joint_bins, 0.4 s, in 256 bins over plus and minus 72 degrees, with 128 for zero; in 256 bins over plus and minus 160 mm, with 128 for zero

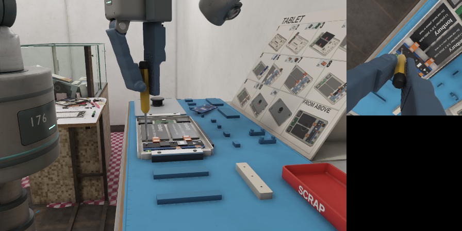R joints 22 32 103 0 45 19, 536 -207 127, 0 0 -100, 67 74 1, 12. Torso joints 246. Base. Camera 675 -641 203, -21 94 -26, 98 22 0

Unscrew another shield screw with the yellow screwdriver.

129 129 127 127 129 219 10 128 128 128 128
